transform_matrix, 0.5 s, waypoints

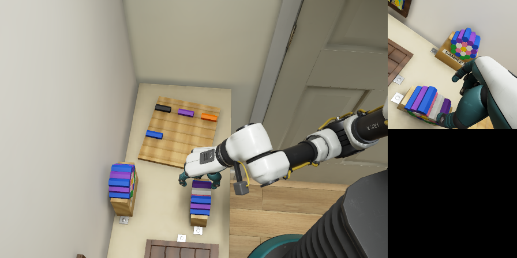R 380 -320 161, 3 4 -100, 92 -39 1, 41, tips 15 8 125, 15 85 125, 6 43 74, -10 40 66, -22 40 58. Camera 533 33 1040, -19 -50 -85, -95 32 2
matrix: 0.385 0.922 0.029 0.380 0.922 -0.386 0.040 -0.320 0.047 0.011 -0.999 0.161; gripper: 0.041; thumb: 0.015 0.008 0.125; index: 0.015 0.085 0.125; middle: 0.006 0.043 0.074; ring: -0.010 0.040 0.066; little: -0.022 0.040 0.058

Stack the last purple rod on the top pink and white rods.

matrix: 0.451 0.892 0.027 0.357 0.891 -0.452 0.043 -0.496 0.051 0.005 -0.999 0.102; thumb: 0.015 0.009 0.125; index: 0.015 0.086 0.125; little: -0.022 0.039 0.059
